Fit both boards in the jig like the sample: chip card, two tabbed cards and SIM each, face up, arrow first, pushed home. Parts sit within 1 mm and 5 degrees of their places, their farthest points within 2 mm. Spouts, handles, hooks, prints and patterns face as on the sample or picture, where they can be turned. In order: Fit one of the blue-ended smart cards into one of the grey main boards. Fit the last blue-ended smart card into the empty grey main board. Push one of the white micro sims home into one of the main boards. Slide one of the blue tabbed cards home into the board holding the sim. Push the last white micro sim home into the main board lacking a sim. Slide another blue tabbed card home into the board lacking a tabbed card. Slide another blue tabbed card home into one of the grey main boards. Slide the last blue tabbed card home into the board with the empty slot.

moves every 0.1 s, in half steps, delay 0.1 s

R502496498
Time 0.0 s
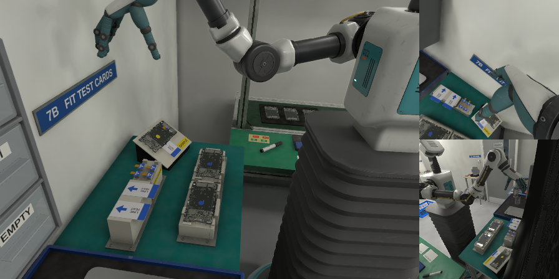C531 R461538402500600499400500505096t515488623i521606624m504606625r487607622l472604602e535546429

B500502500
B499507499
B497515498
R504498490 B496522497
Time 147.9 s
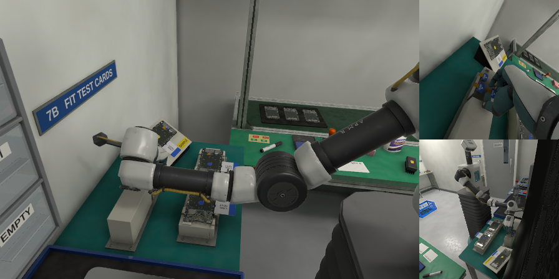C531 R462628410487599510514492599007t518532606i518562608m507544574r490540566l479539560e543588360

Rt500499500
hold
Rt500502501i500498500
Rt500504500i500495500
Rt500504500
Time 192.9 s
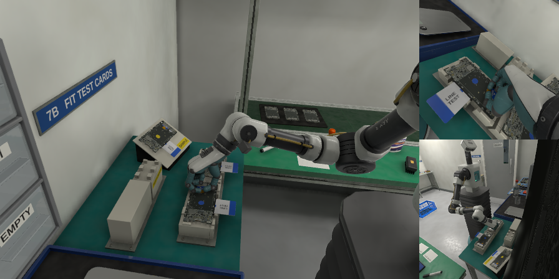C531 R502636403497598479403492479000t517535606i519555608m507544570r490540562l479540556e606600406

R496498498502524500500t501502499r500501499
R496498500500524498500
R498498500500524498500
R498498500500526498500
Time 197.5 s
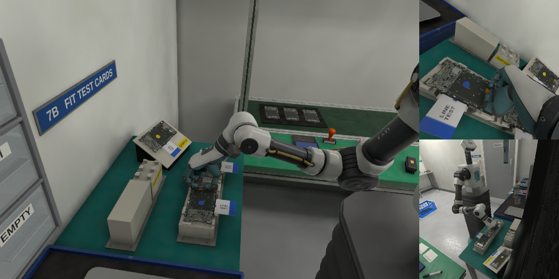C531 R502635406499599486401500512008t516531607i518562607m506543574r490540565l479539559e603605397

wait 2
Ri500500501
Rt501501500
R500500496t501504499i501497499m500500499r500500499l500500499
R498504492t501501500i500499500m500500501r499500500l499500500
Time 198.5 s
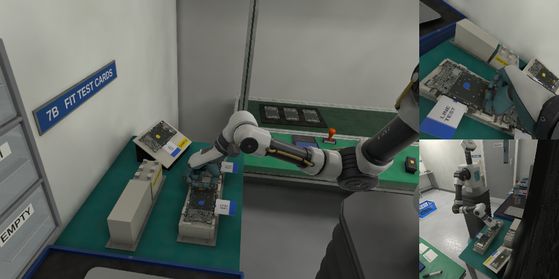C531 R502634406498599486401500512002t518535605i519559607m506543574r490540566l479539559e603606396

R500506500i500501501
Rt500498501
R502500502
R502500504
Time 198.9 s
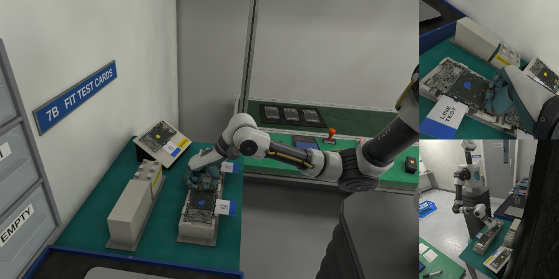C531 R502636406498599486401500512003t518534605i518560608m506543574r490540566l478539560e603606396

R502500504t499498502
R500500504
R500500504
R502500506t499497502
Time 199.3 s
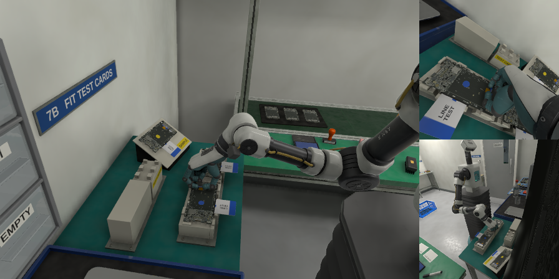C531 R502636407498599486401500512003t518535605i518561608m506543575r490540567l478539560e603605397

hold
R500502502t498497502
hold
hold
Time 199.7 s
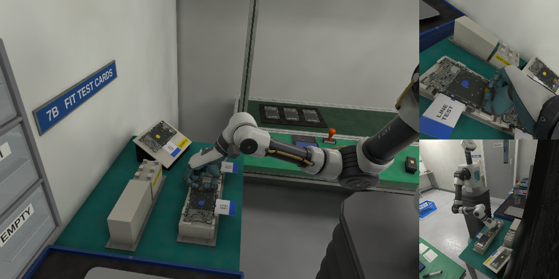C531 R502636407498599486401500512004t518533606i518560608m506543575r490540567l478539560e604605398

R500500496t498496502i499502500
R500498492i499503500
R498494490t498495502
R498490492i500501500
R500484498t499498500
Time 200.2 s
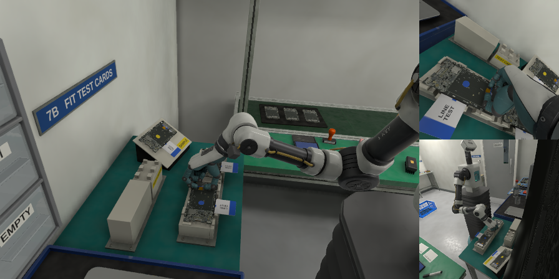C531 R502636406499599486401500512008t517530608i518563608m506543575r490540567l478539560e603606396

R502480504t501502499
R502484504i500499500
Rt501503499
hold
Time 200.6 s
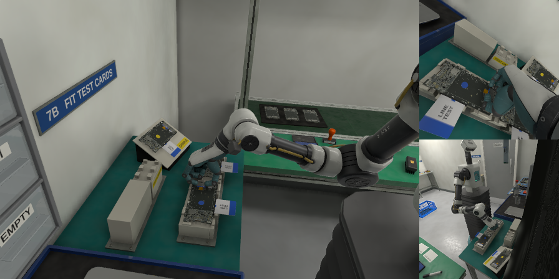C531 R502633407499599486401500512008t517530607i518563608m506543575r490540567l478539560e603604399

hold
R504480498t499488501i498512500
R510458496t498486501i498515500
R518436497
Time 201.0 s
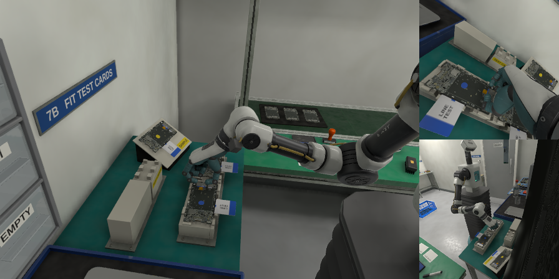C531 R502630407498599486401500512015t517526608i517569608m506543575r490540567l478539560e604604400

R522424497t499494499
R518432495i500501499
R512454494500500500500
R504476496t501500500
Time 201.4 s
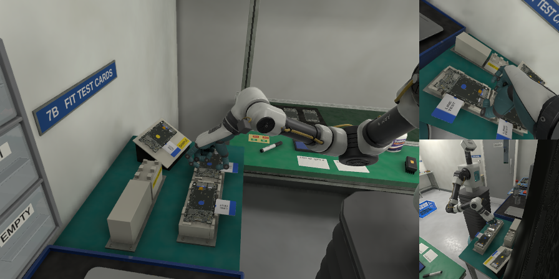C531 R506617407498599486401500512028t515517607i516577608m506543575r490540567l478539560e607596410

hold
hold
hold
R500498498
hold
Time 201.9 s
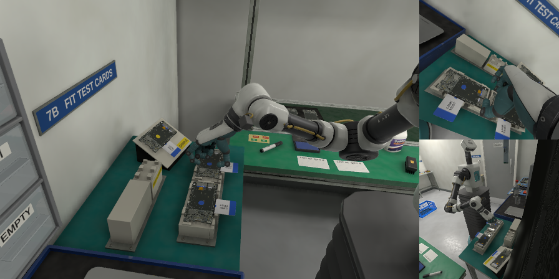C531 R507615407498599486401500512028t516517607i516577607m506543575r490540567l478539560e608594413

hold
hold
hold
hold
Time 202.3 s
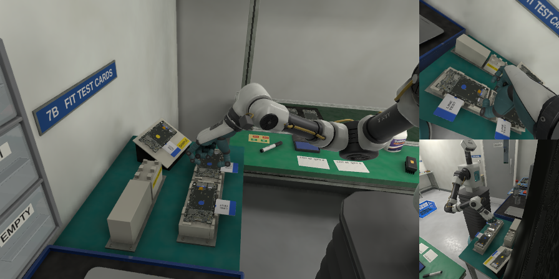C531 R507615407498599486401500512028t516517607i516577607m506543575r490540567l478539560e608594413

hold
hold
hold
hold
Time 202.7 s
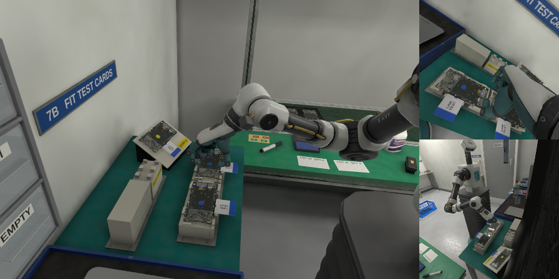C531 R507615407498599486401500512028t516517607i516577607m506543575r490540567l478539560e608594413

done
